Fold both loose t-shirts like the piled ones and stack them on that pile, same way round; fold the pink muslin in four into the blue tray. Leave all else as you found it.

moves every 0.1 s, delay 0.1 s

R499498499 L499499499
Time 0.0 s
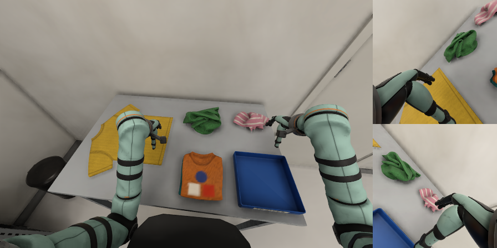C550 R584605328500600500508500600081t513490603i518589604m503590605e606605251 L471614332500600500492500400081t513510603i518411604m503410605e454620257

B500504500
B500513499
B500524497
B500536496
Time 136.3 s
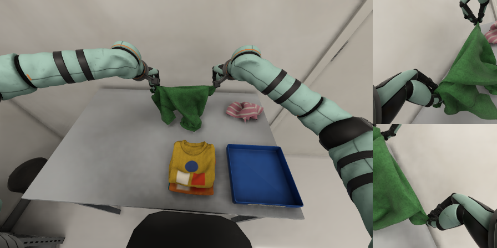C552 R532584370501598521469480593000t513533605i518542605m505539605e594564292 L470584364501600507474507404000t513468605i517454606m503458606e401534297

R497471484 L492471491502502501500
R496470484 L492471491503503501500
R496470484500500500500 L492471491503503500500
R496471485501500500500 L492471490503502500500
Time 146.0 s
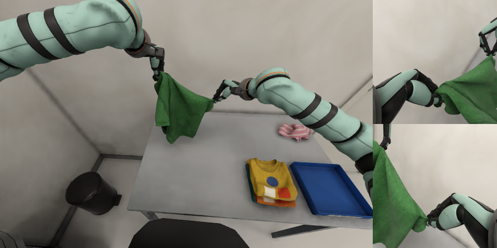C547 R530577355448584514492479598000t513533605i518542605m505539605e612568283 L481551354501599512474512404000t513468605i516454605m503458606e405523301

R495525491497502514500 L513495490498498500500
R494524492498502514500 L512496491499498500500
R494521493498501512500 L510497492499498500500
R495518494498501509500 L507497494
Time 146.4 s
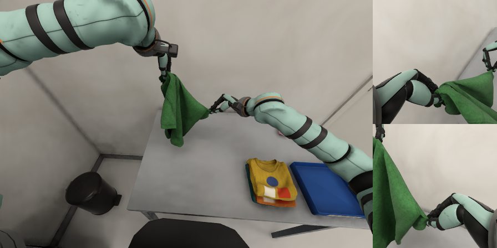C547 R527588351431572511499483599000t513533605i518542605m505539605e612581276 L487550350500600510478510403000t513468605i516454605m503458606e410520302

R496513495499501507500 L505497495499499499500
R497507497499500504500
R498502498 L501498498
hold
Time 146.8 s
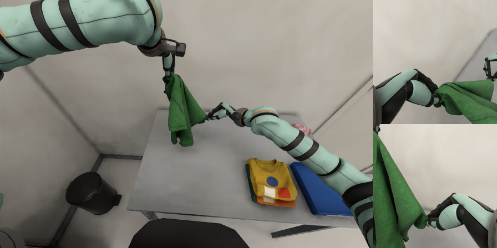C547 R525594350424564510501486599000t513533605i518542605m505539605e611587272 L489550348501600509479509403000t513468605i516454605m503458606e412519303

hold
R500498499
hold
hold
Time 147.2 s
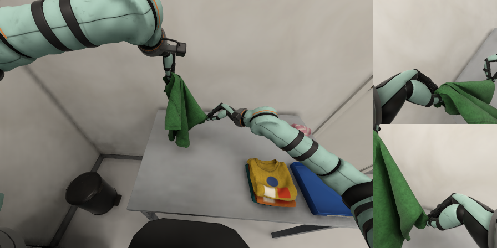C547 R525595350424564510501486599000t513533605i518542605m505539605e611587272 L490550348501600509479509403000t513468605i516454605m503458606e412518303

R499499500
R499499501
hold
hold
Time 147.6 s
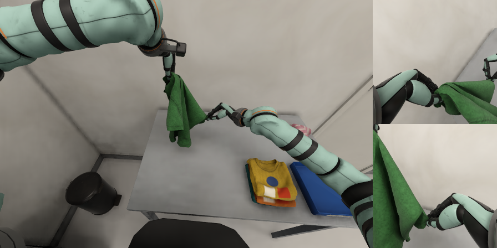C547 R525595350424564510501486599000t513533605i518542605m505539605e610587272 L490549348501600509479509403000t513468605i516454605m503458606e412518303

hold
hold
Rt501513495i499493497m499501499
Rt500492500i500514502m499520502
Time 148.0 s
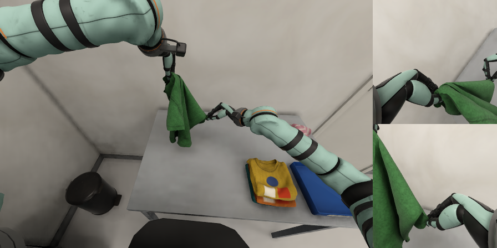C547 R525595350424564510501486599000t513533605i518542605m505539605e610587272 L490549348501600509479509403000t513468605i516454605m503458606e412518303

Rt500472500i500531501m499533502
Rt501467499i500537500m500532501
Rt500474499i499524498m500520499
Rt500488498i499513497m500512498
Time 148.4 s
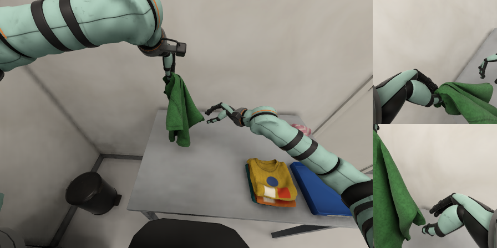C547 R525595350424564510501486599043t513511606i518567608m504567607e610587272 L490549348501600509479509403000t513468605i516454605m503458606e412518303

hold
hold
Rt500499500i500501500
R501498498
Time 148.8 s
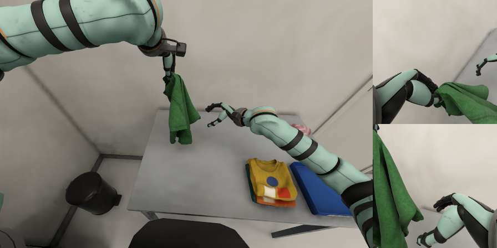C547 R525595350424564510501486599067t513500604i517579605m504579605e610587272 L490549348501600509479509403000t513468605i516454605m503458606e412518303

hold
R502499499
R502499499
R502499499
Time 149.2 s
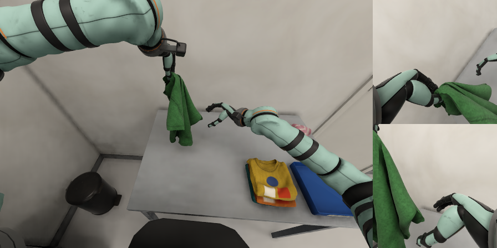C547 R526595350424564510501486599068t513499604i517580605m504579605e611587272 L490549348501600509479509403000t513468605i516454605m503458606e412518303

R503498499
R504498498
R506498498500500501500
R508497498500500502500
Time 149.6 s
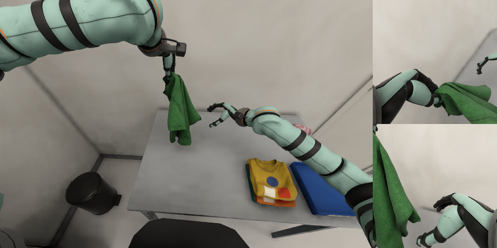C547 R527595350424564510501486599068t513499604i517580605m504579605e612587271 L490549348501600509479509403000t513468605i516454605m503458606e412518303

R510496498501500503500
R512496497501500503500
R514496497500500503500
R515497497500500503500
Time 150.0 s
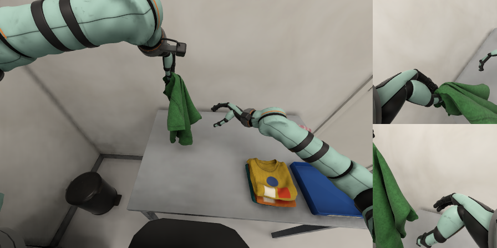C547 R532594349422561510502485599068t513499604i517580605m504579605e615586268 L490549348501600509479509403000t513468605i516454605m503458606e412518303

R516496497500500504500
R517495497500500504500
R512496497500500503500
R504498498
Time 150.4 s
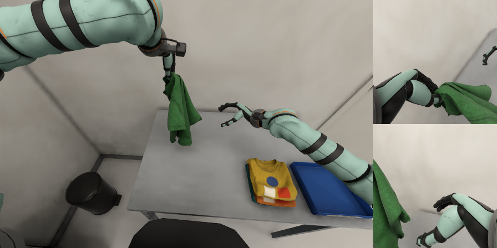C547 R539592349418557510502485599068t513499604i517580605m504579605e620583264 L490549348501600509479509403000t513468605i516454605m503458606e412519303

hold
hold
hold
hold
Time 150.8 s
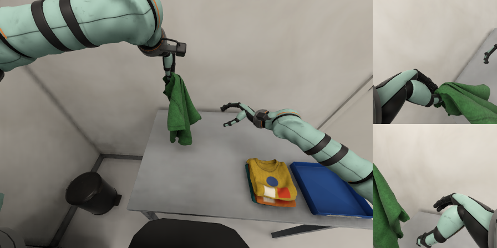C547 R540592349418556510503486599068t513499604i517580605m504579605e621582263 L490550348501600509479508403000t513468605i516454605m503458606e412519303

hold
hold
hold
R499499498
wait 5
L499499499500503500500
L499498499500506500500
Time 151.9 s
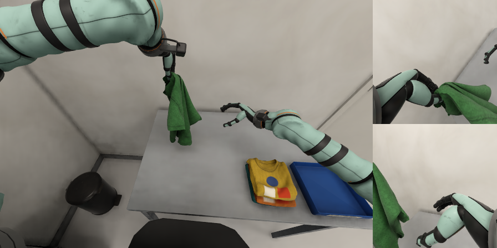C547 R540592348418556510503486599068t513499604i517580605m504579605e621582263 L490550348501600509478508403000t513468605i516454605m503458606e412518303

L500498500500509500500
L500499500500511501500
L499499500500513501500
L499499501499515500500
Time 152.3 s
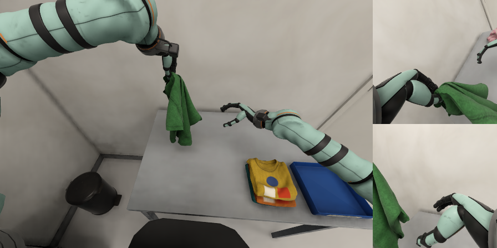C547 R540592348418556510503486599068t513499604i517580605m504579605e621582263 L490549349501600508464508407000t513468605i516454605m503458606e411521303

L500498501499515500500
L500498500500515500500
L500499500500515500500
L501498500499515501500
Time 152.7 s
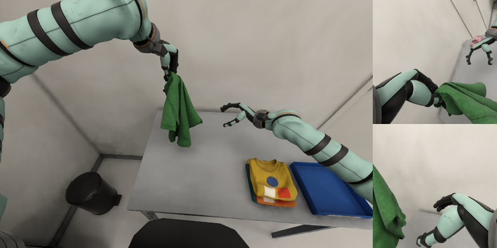C547 R540592348418556510503486599068t513499604i517580605m504579605e621582263 L490549350502600507443507418000t514468605i516454605m503459606e408526303

L501498500499514501500
L500499501500514500500
L500499501500515500500
L500499500499515500500
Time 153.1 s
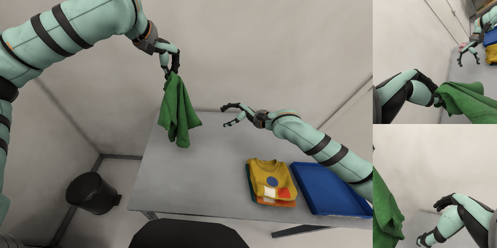C547 R540592348418556510503486599068t513499604i517580605m504579605e621582263 L491549350502600506426506433000t514468605i516454605m503459606e408530304

L500498500499515501500
L500498500500515501500
L501499500500514500500
L501499500499514500500
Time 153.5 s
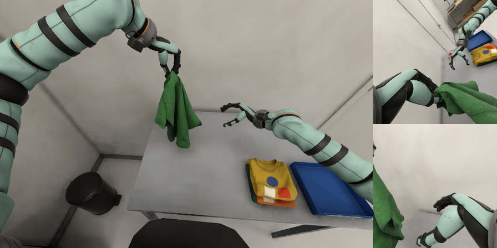C547 R540592348418556510503486599068t513499604i517580605m504579605e621582263 L491550351502600504413504451000t515467605i516454605m503460605e409533306

L500498500499515501500
L500498501500515501500
L501499501500514501500
L501499500499514501500
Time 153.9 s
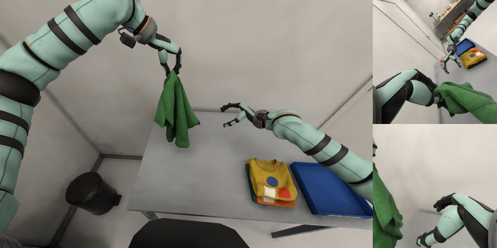C547 R540592348418556510503486599068t513499604i517580605m504579605e621582263 L491549352502600503404503472000t515467605i516454605m503461605e413535308

L500498500499515500500
L500498500500515500500
L500499500500515501500
L501499500500515501500
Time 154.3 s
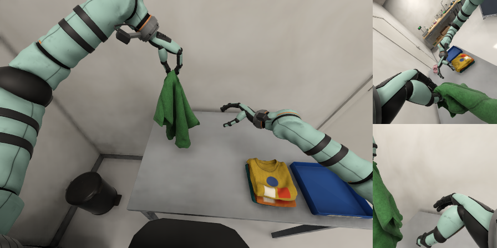C547 R540592348418556510503486599068t513499604i517580605m504579605e621582263 L492549352502600502400502495000t515467605i516453605m503461605e417537310

L500498500499514501500
L500498500499514501500
L501499500500513501500
L500499500500511501500
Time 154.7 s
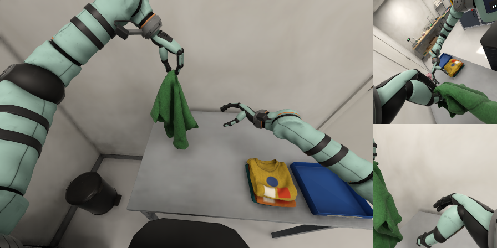C547 R540592348418556510503486599068t513499604i517580605m504579605e621582263 L492549353501600500402501517000t515467605i516453605m503461605e423536312

L500498500500508501500
L500498499500506500500
hold
hold
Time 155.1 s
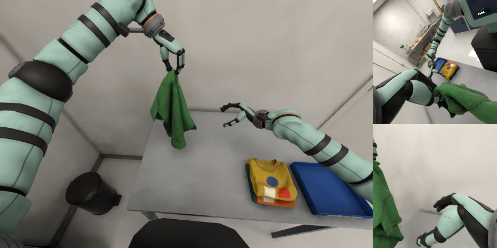C547 R540592348418556510503486599068t513499604i517580605m504579605e621582263 L492550353500600500404500529000t516467605i516453605m503462605e427535313

hold
hold
hold
hold
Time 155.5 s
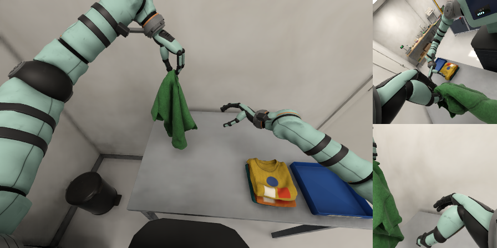C547 R540592348418556510503486599068t513499604i517580605m504579605e621582263 L492549353500600500404500529000t516467605i516453605m503462605e428535313

hold
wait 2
L498498498
hold
hold
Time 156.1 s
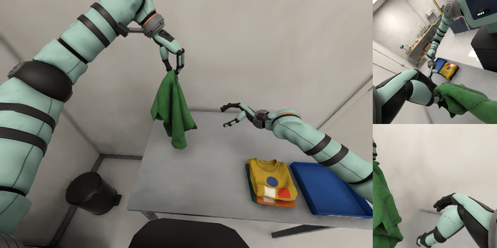C547 R540592348418556510503486599068t513499604i517580605m504579605e621582263 L492549353500600500404500529000t516467605i516453605m503462605e427535313

hold
hold
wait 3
L499500496502502500500
L498501494505505501500
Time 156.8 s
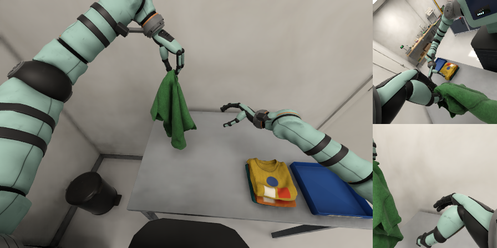C547 R540592348418556510503486599068t513499604i517580605m504579605e621582263 L492549353500600500404500529000t516467605i516453605m503462605e427535313

L498501492508507501500
L498501491509509501500
L498502490510511501500
L497503490510511501500
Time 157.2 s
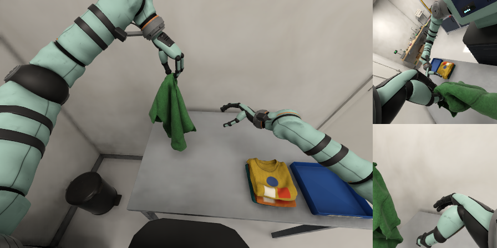C547 R540592348418556510503486599068t513499604i517580605m504579605e621582263 L492551350499599513409494540000t516467605i516453605m503462605e425537312

L498502490510512502500
L498502490509512502500
L498502491508512502500
L498502492507512503500
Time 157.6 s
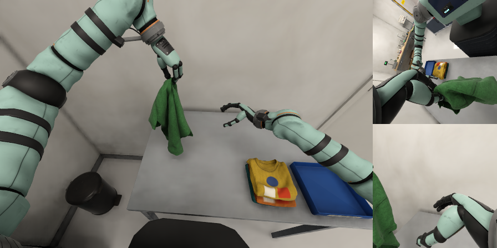C547 R540592348418556510503486599068t513499604i517580605m504579605e621582263 L491552347501596527417485554000t516467605i516453605m503462605e422539312

L498502493506512504500
L498501494505512504500
L498500494505512504500
L498501493505513505500
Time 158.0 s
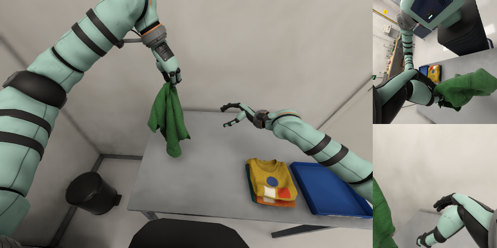C547 R540592348418556510503486599068t513499604i517580605m504579605e621582263 L490554345501593536430475567000t516466605i516453605m503462604e422540312

L498501494504513505500
L499500494504512505500
L499500494505512506500
L498501495505513506500
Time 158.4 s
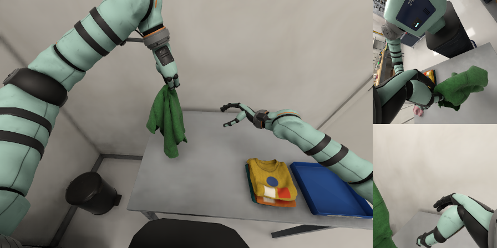C547 R540592348418556510503486599068t513499604i517580605m504579605e621582263 L490554343502590543446465577000t516466605i516453605m503462604e423538312

L498501495504513507500
L499500495504513507500
L499500495504513507500
L498500496505513507500
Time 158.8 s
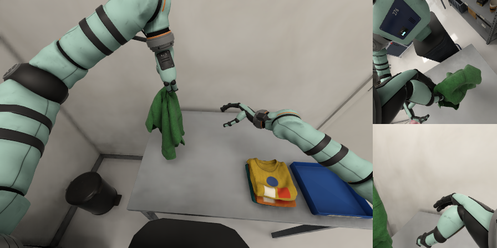C547 R540592348418556510503486599068t513499604i517580605m504579605e621582263 L490555342502588548467455583000t516466605i516453605m503462604e425536312

L498500496505513508500
L498499496504513508500e506488500
Re500499501 L499499497503511508500e504484498
L499499497503510507500e504485498
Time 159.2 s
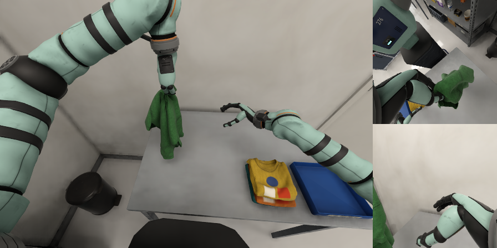C547 R540592348418556510503486599068t513499604i517580605m504579605e621582263 L489556341502584554490447584000t516466605i516453605m503463604e427533312

L499499498502508505500
L499498498501505503500e503492499
L499498499501503502500
hold
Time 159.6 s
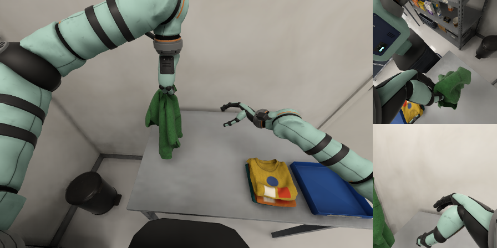C547 R540592348418556510503486599068t513499604i517580605m504579605e621582263 L489555340502583556502444583000t516466605i516453605m503463604e428527311

hold
hold
hold
hold
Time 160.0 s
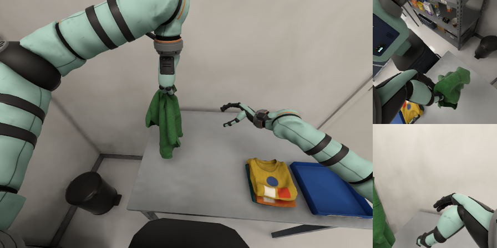C547 R540592348418556510503486599068t513499604i517580605m504579605e621582263 L489556340502583556503444583000t516466605i516453605m503463604e428526311

hold
R496497502499497499500t500504500i500497500m500497500
R493494506498494498500t500506500i500491500m500492500
R490492509497491498500t500506500i500494500m500495500
R487490511496489498500t500506500i500495500m500495500
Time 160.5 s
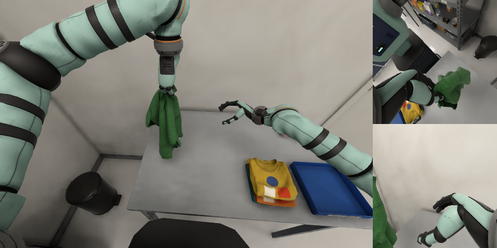C547 R538591350418557504496488599058t513503604i517574605m504574605e620579266 L489556341502583556503444583000t516466605i516453605m503463604e428526311

R485488512495488497500t500506500i500496500m500495500
R483488511495487497500m500498500
R482488510496486497500t500502500m500498500
R481488509497485497500t500504500i500497500m500498500
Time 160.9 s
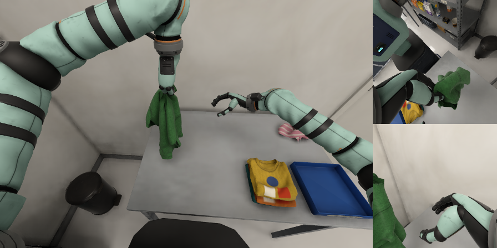C547 R531587355422560484476496597048t513509604i517569605m504570605e614574277 L489556340502583556503444583000t516466605i516453605m503463604e428526311

R481488507498486498500t500501500i501500500m500499500
R480488505499486498500
R479489503499486498500i500501500
R479490501500486498500
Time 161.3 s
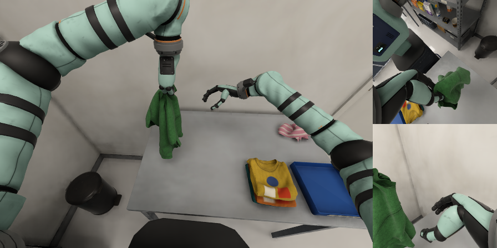C547 R523582358429561465455500589046t513511604i518569605m504569605e603571289 L489556340502583556503444583000t516466605i516453605m503463604e428526311

R478490500500486498500
R477490500500486499500
R476490500501485499500
R476490500501485499500
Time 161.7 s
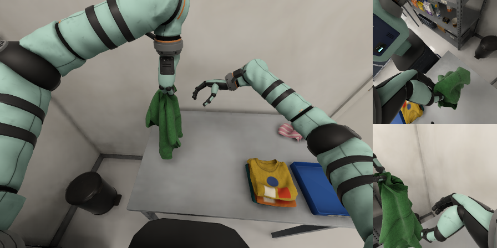C547 R514579358440562450436501577046t513510604i518569605m504569605e590566297 L489556340502583556503444583000t516466605i516453605m503463604e428526311

R478491499501487499500
R480492498502489499500
R485494497502492500500
R490496497501495500500
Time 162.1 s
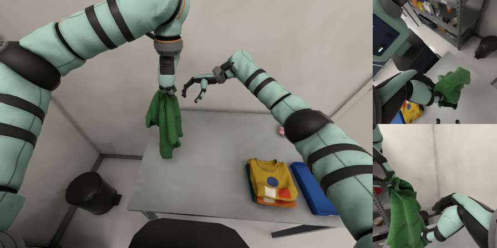C547 R505576358452564440422500563046t513510604i518569605m504569605e575560303 L489556340502583556503444583000t516466605i516453605m503463604e428526311

hold
R499498498
hold
hold
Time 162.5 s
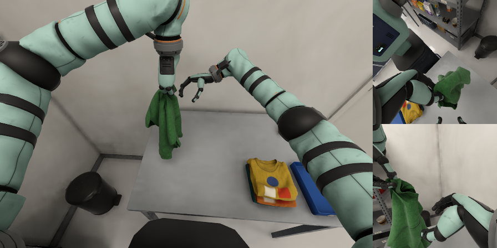C547 R503575357454564439420500560046t513510604i518569605m504569605e571558304 L489556340502583556503444583000t516466605i516453605m503463604e428526311

R501498498500499500500
hold
R498499497501499500500t500502500i500499500m500499500
R495500496502497499500t500507500i500495500m500498500
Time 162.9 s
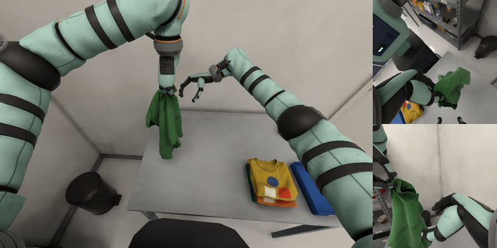C547 R503575357454564439420500560046t513510604i518569605m504569605e570558304 L489556340502583556503444583000t516466605i516453605m503463604e428526311

R492502494503494498500t500502500i500499500m500499500
R489504492504492497500t500507500i500495500m500497500
R487505491505492497500t500498500i501500500m500498500
R487505490504492497500i500501500m500499500
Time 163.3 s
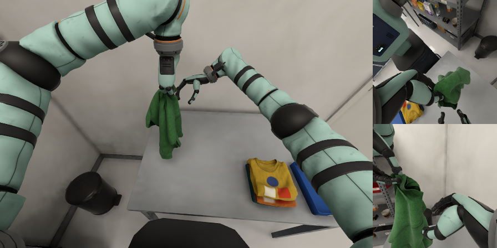C547 R500577355462569438414500552038t513516604i518565605m504567605e566557305 L489556340502583556503444583000t516466605i516453605m503463604e428526311

R490507489503494498500i500502500
R492508488502497499500
R494509488
R496510488
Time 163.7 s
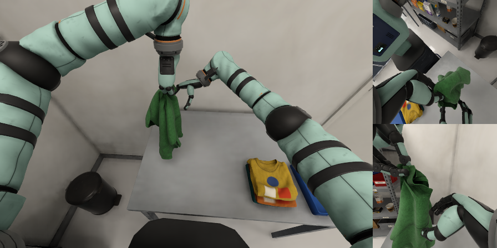C547 R495581351469572438411500545041t513512604i518566605m504566605e563558305 L489556340502583556503444583000t516466605i516453605m503463604e428526311

R497510488
R497509489
R498507491
R499505493
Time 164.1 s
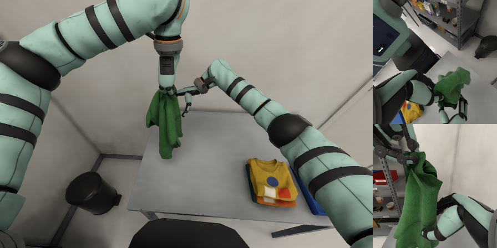C547 R493586347469572438411500545042t513512604i518567605m504566605e567564303 L489556340502583556503444583000t516466605i516453605m503463604e428526311

R500503495
hold
hold
hold
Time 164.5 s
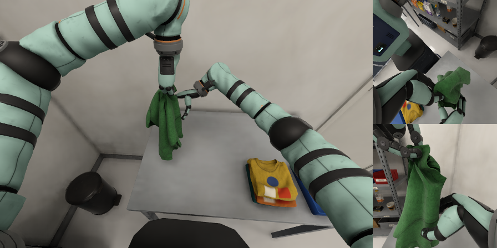C547 R493588346469572438411500545042t513512604i518567605m504566605e568566303 L489556340502583556503444583000t516466605i516453605m503463604e428526311

hold
hold
R501498498
hold
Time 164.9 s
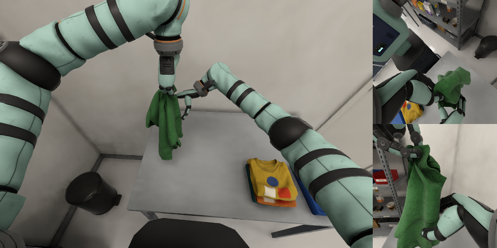C547 R493588346469572438411500545042t513512604i518567605m504566605e568566303 L489556340502583556503444583000t516466605i516453605m503463604e428526311

hold
hold
hold
hold
Rt500504500i500497500m500497500
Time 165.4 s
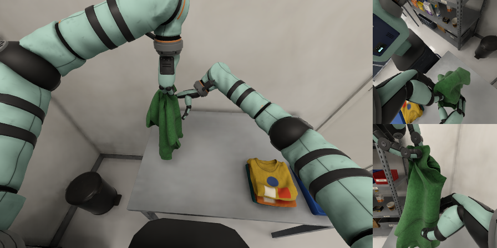C547 R493588346469572438411500545042t513512604i518567605m504566605e568566303 L489556340502583556503444583000t516466605i516453605m503463604e428526311

Rt500505500i500495500m500495500
Rt500505500i500495500m500495500
Rt500504500i500495500m500495500
Rt500504500i500495500m500495500
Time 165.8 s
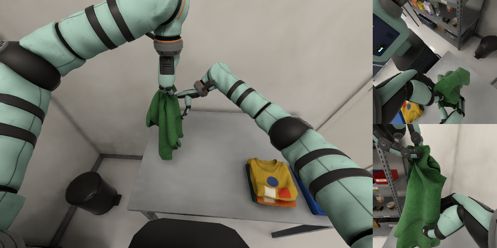C547 R493588346469572438411500545032t513517604i518562605m504562605e568566303 L489556340502583556503444583000t516466605i516453605m503463604e428526311

Rt500504500i500495500m500495500
Rt499504500i500495500m500495500
Rt499504500i500495500m500495500
Rt500504500i500495500m500495500
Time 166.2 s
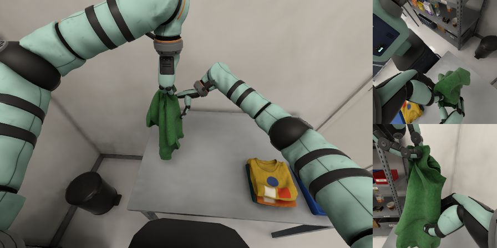C547 R493588346469572438411500545022t513521605i518556605m504555605e568566303 L489556340502583556503444583000t516466605i516453605m503463604e428526311

Rt500504500i500495500m500495500
Rt500504500i500495500m500495500
Rt500505500i500495500m500495500
Rt500505500i500495500m500495500
